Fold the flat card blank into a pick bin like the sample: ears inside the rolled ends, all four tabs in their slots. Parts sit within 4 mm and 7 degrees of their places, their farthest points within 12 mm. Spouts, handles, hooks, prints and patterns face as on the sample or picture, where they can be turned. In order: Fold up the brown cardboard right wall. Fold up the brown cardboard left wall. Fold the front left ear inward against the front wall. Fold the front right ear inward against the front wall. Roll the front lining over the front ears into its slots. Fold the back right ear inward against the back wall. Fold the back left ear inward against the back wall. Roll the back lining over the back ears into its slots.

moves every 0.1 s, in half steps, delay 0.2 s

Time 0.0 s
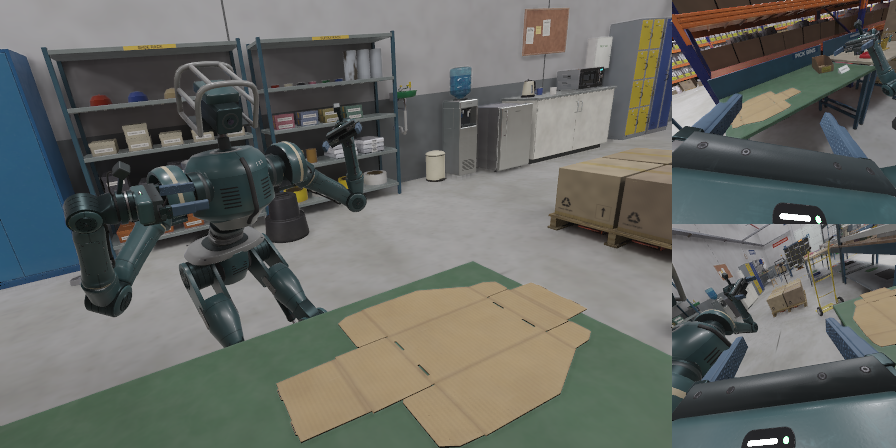C520 R418548447583506556555516418110e346608448 L497540548491509401409540512110e505609614

hold
B502501498
B509503493
B518507487
B528510480
B537513473
B545515467
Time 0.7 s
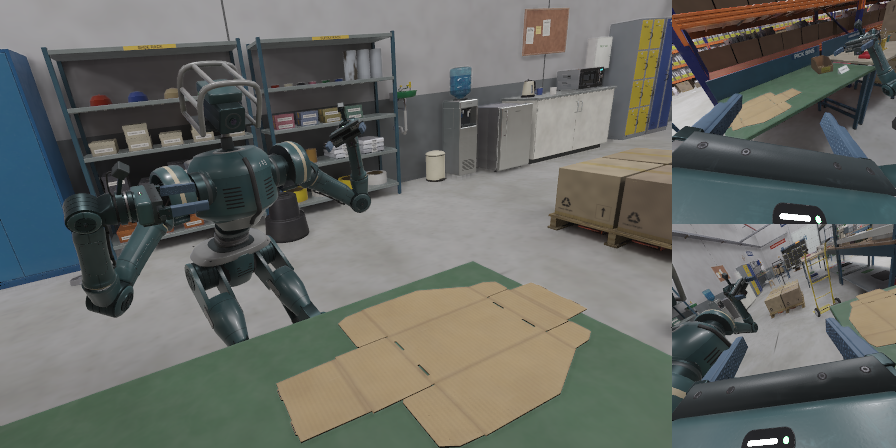C520 R420548445584506554552516416110e348608447 L501540544489509401410540514110e509609611

B551517463
B557519459
B561520455
B566521452
B567522451
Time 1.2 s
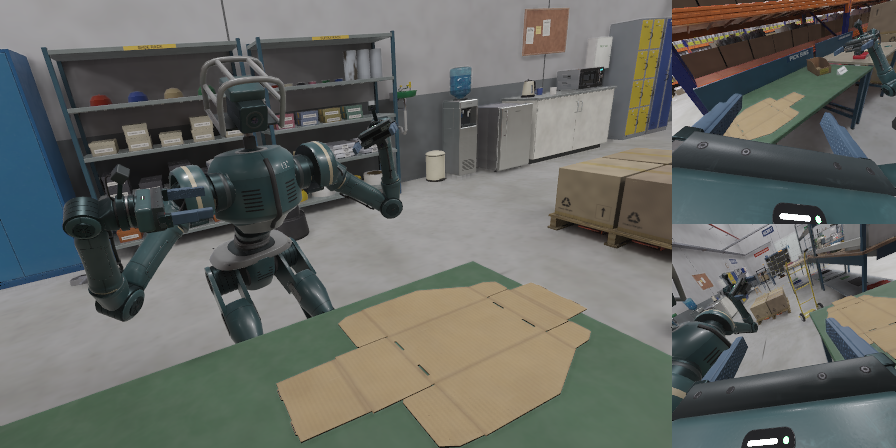C520 R429548430590506542541516410110e357608442 L523540517476509403412540526110e537609585

B568522450
B566522451
B564521453
B561520456
B557518458
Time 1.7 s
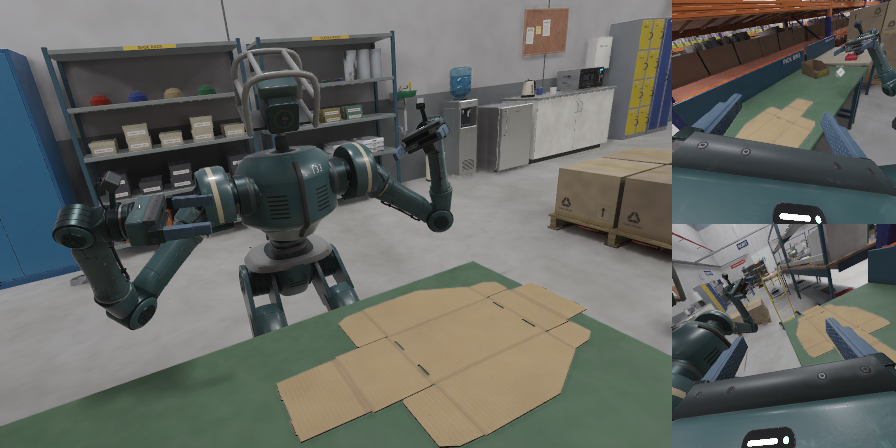C520 R438548408597506525524516404110e369608433 L546540477459509409418540541110e572609541

B551517463
B544515467
B536512474
B527509480
B518507487
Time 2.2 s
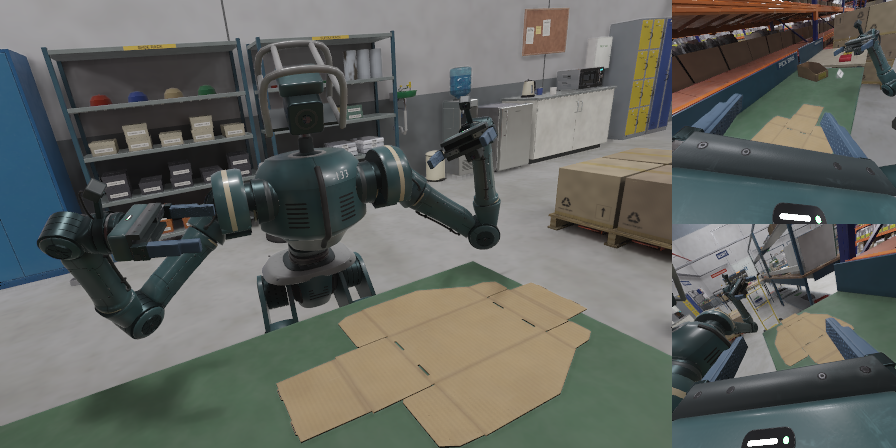C520 R442548389599506511510516402110e379608423 L559540441446509416425540553110e597609496

B509504493
hold
hold
hold
hold
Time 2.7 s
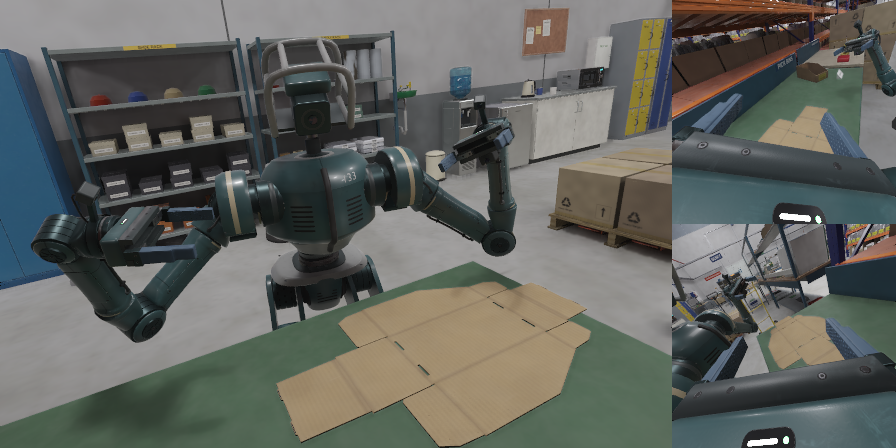C520 R443548385599506508507516402110e380608421 L561540435444509418426540555110e600609489

hold
R539520516496494514500 L497522466514504493500
R577538533490488528500 L494546432528510486500
R593546542488484534500 L494558417534512482500
R589544542488484534500 L492556421532512481500
R587544546490484535500 L487556423532510481500
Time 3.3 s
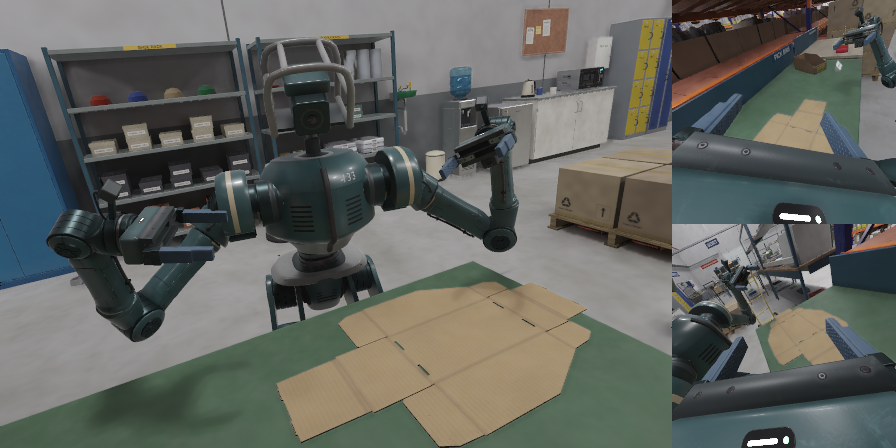C520 R451552389598516512510514401110e380606419 L560544428442520421430538561110e602606490

R585544545487486536500e530468450 L488558425532508481500e530430480
R581544545487488536500 L488558427531508478500e521440457
R578542546488488534500 L489558430531508478500e507458431
R575542547486488533500 L487558434531508478500e495472415
R574544547485486535500 L486560435531506478500e482484405
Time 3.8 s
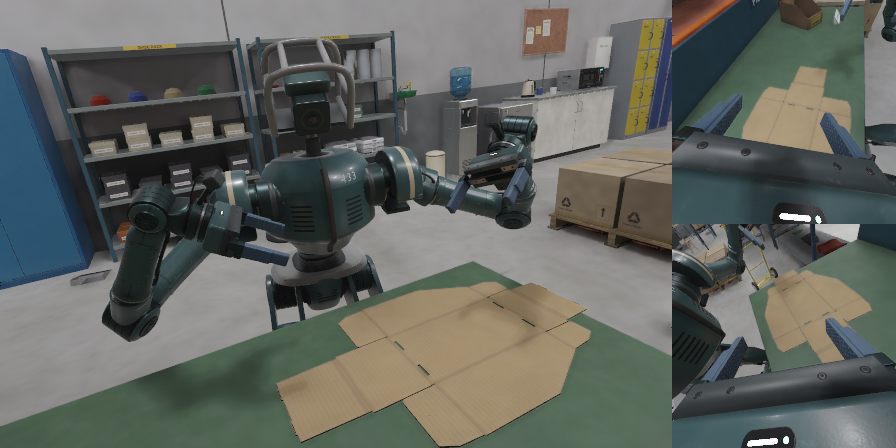C520 R475565401584550522521507402110e389596405 L557561407442554439444529578110e610587483

R570546545485488535500 L487558438529506478500
R566546543485490535500 L491560440530506476500
R564548545483490534500 L495560441530504476500
R561548541483490534500 L498558445528502475500
R557548540483492534500 L501558446528502475500e472472438
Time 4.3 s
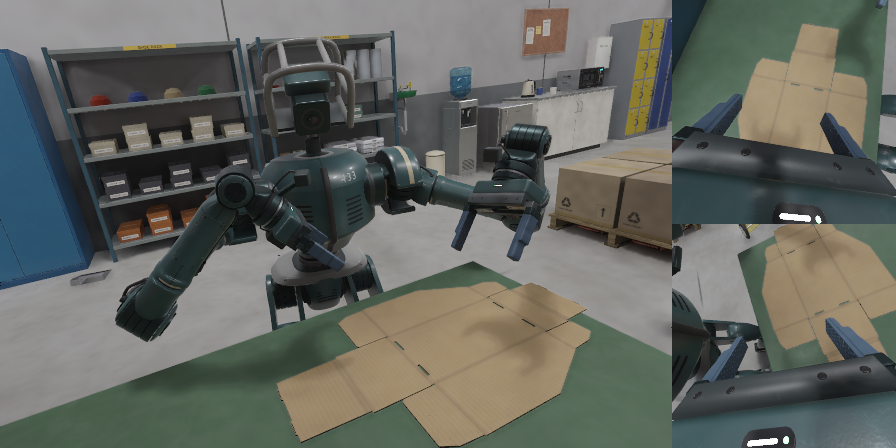C520 R494577413561576521530503405110e410587392 L554577390453579461454516587110e604583460

R554550536483492534500e587444479 L503556447526504474500e475456446
R551550533481492533500e580434486 L511554448526502474500e474454448
R551550528481492533500e584428492 L515552450526502474500e464458446
R548550525481494533500e588434503 L519550450524500473500e461454444
R545548521480494533500e589432512 L522546448524500473500e454452445
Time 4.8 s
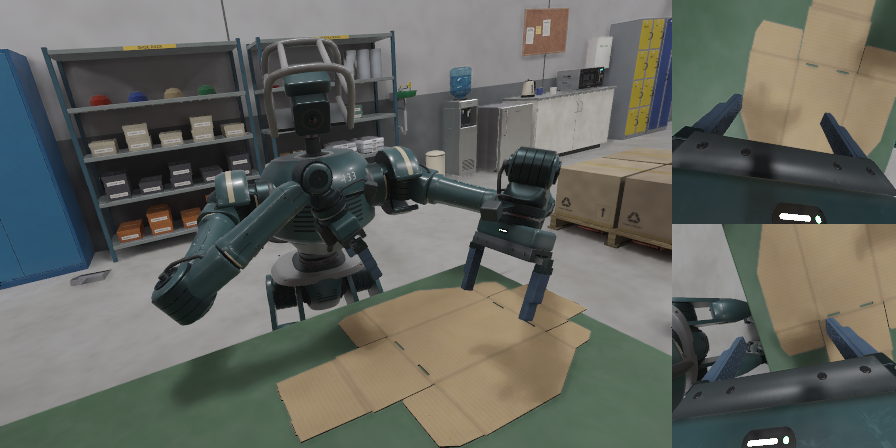C520 R507589422535593513536499407110e429576387 L555590377471594482458505591110e598576447

R542546518480494531500e592448520 L526542448523498473500e444460443
R541544515481496529500e589460527 L529538453522500474500
R525528508488498519500e553476518 L519522471513500484500
Re518486508
L499500497499500497500
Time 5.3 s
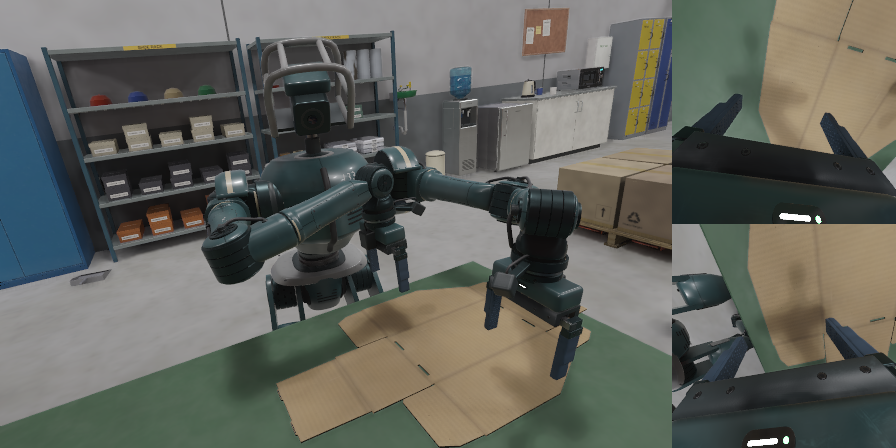C520 R520603428503600495542494409110e455560392 L562603363496600505458493590110e582565431

R500500500
L500500500
R500504500 L499504502
R500532500 L496532509
R500562500 L494562515
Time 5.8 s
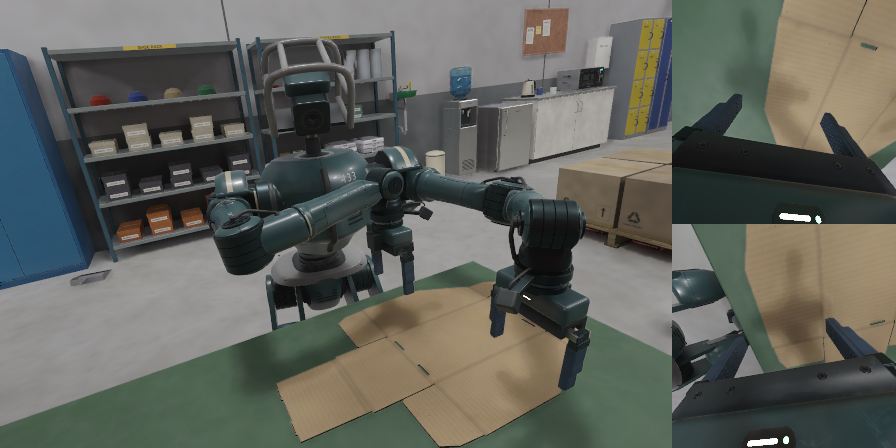C520 R520603427503600494542494410110e455559392 L562603363498600506458494590110e582565431

R501568498 L495570513
R501554498 L494556508
R501540498 L496540505
R500528500 L499528502
R501520498 L500520500
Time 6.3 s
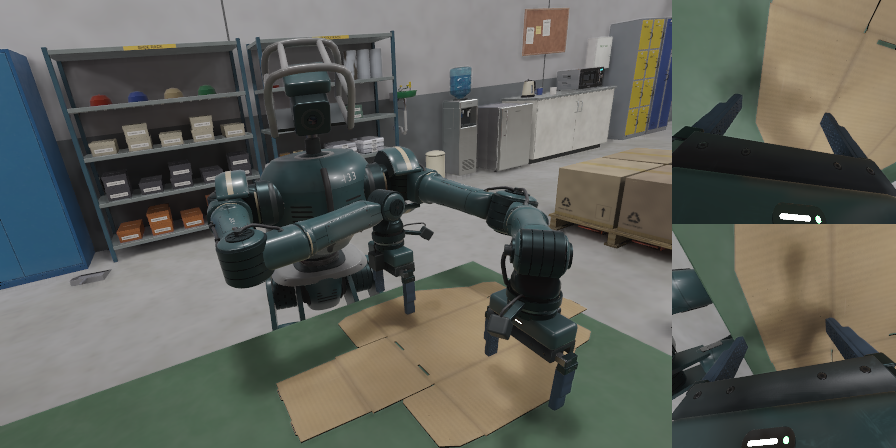C520 R520615427503600494542494410110e455565391 L561615365498600506458494590110e584572433

R500516500 L500516500
R501514498 L500512500
hold
L499512502
hold
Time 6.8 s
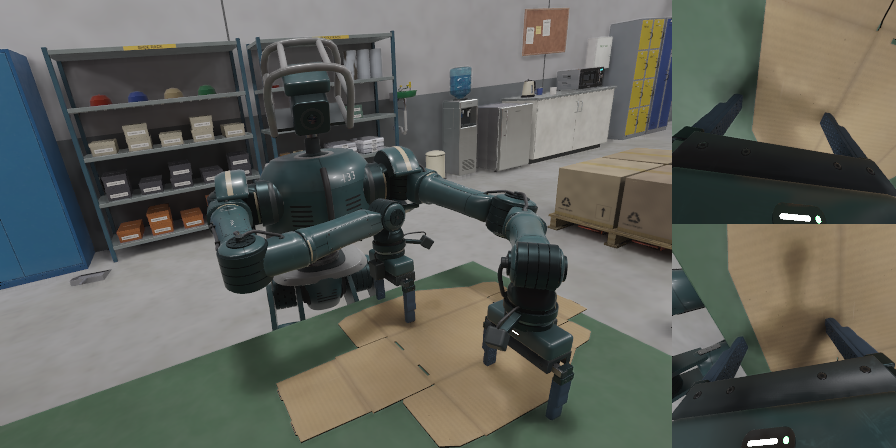C520 R521619427502600496542495410110e454568391 L561620365498600504458495590110e585574434

hold
R505510487 L495508511
R510508476 L489508521
R513506469 L487506525506500502500
R513506471 L491506522
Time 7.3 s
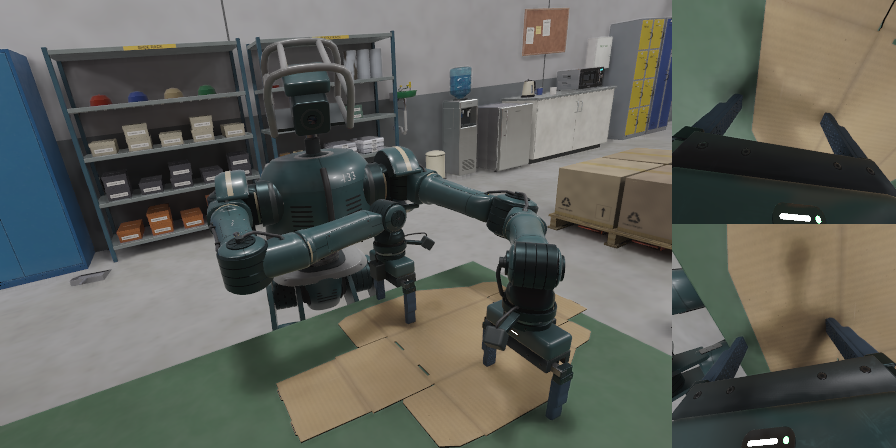C520 R521620427502600497543497410110e454568391 L560620366498600503457496590110e585574434

R510506476 L492506518
R509504478 L493506517
hold
hold
R505504483493502497500
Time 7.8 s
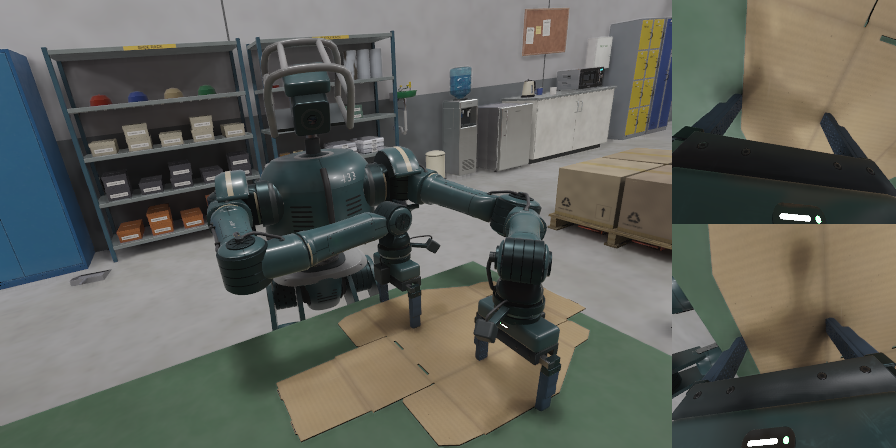C520 R522620424501600498543498410110e454568391 L559620370499600503457497590110e588575437

hold
L492504509
R507496483 L492498509
R507488483 L492490509
R507478483 L491480511
R507470483 L488474512
R509464480 L487468516
R510462476 L486466518
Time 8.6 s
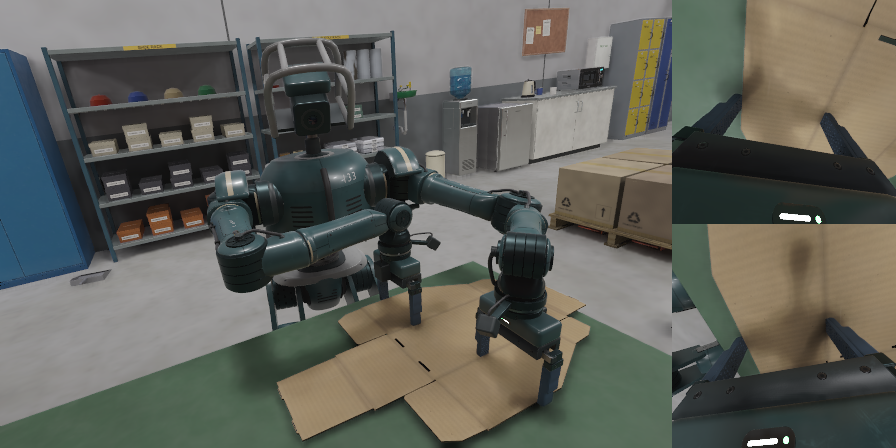C520 R522617423501600497544497410110e454567391 L559617370499600503456497590110e588574437

R509466478 L487470516
R509474480 L487480514e502484501
R504494491 L494500504
R498514504493502495487 L499518491507502505487
R494520515493502495500 L506522481507502505500
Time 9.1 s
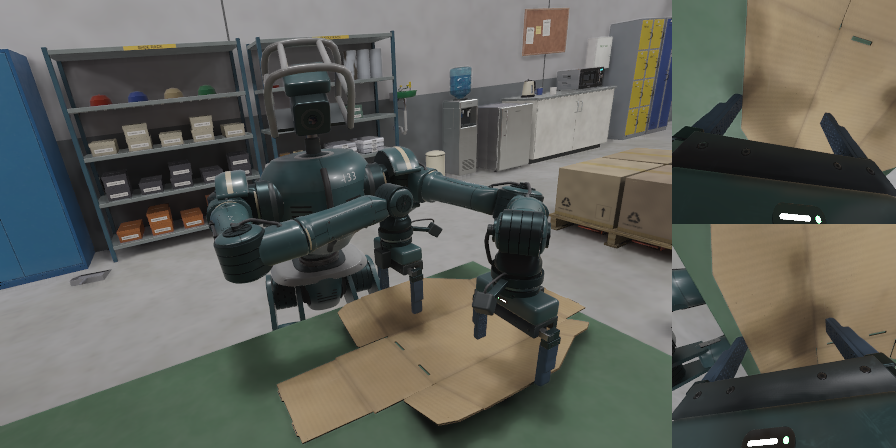C520 R523610422501600497544497410110e455563391 L558609371499600503456496590110e589570437

R490512519491502496479 L508514477509502504479
R488506523491502496500 L508508475509502504500
R489502526493500495500 L510506476507502503500
R492502518 L507502483
hold
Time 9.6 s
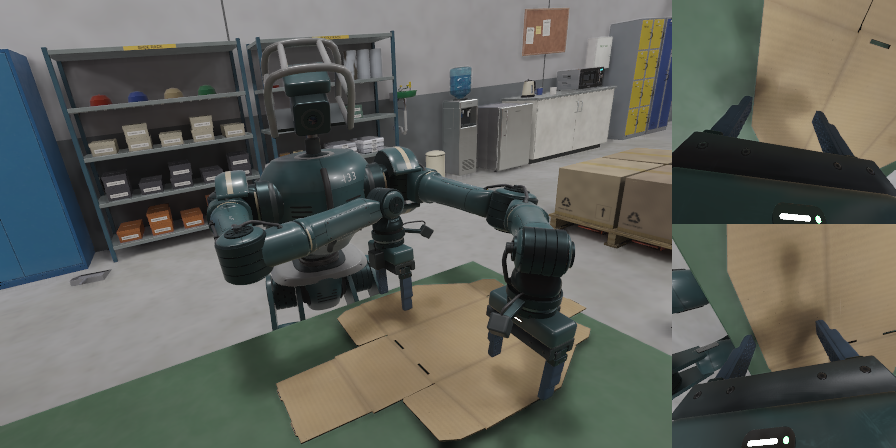C520 R520613427504600491542490410085e455563391 L561613365496599509457490590085e584569433

hold
L502500501
R500502500 L502502501
R501514498 L499516502
R501528494 L498528504500498500500
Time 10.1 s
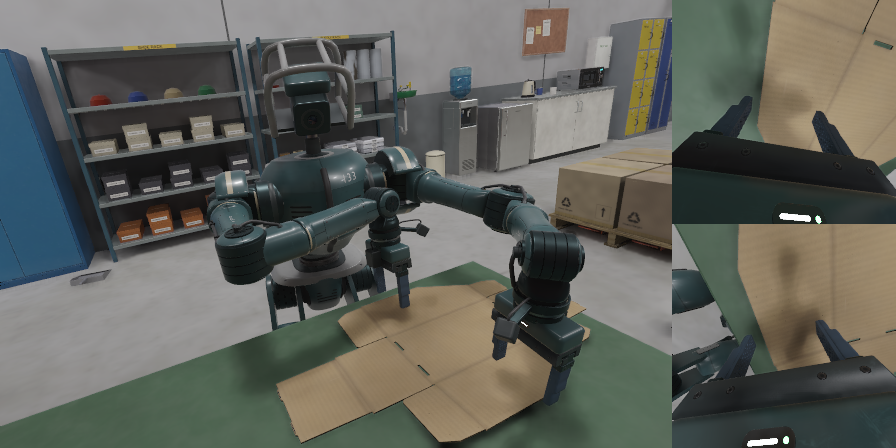C520 R520613428505599491543489410085e455563391 L561614364496599510458489590085e582569431

R503528488 L496528509
R506518485 L495518513
R506496485 L492496514
R507474483 L492474514
R507456483 L491456516
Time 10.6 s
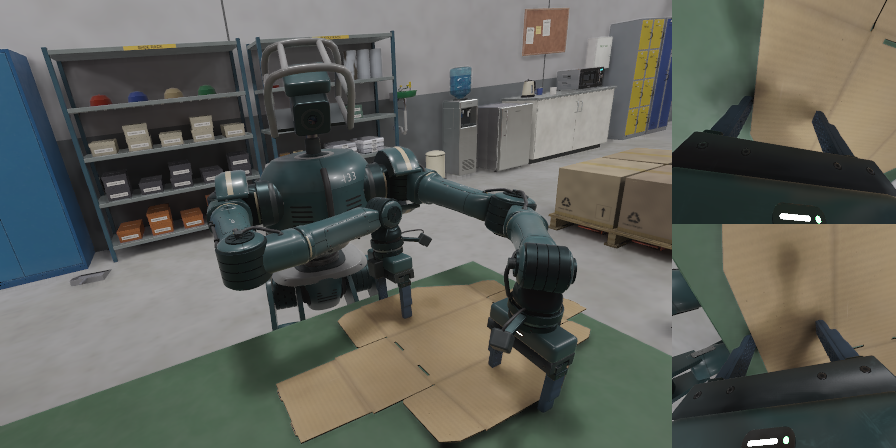C520 R521619426505599491543490410085e454566391 L560619366496599510457489590085e583572432

R511450479498500499497 L489452521500500500497
R514448473 L485450524e516474513
R516452468498502499485 L484454528501502503500e517468512
R514460467502502496500 L484464528499502506486e520476515
R516470468504502491481 L485474526498502510473
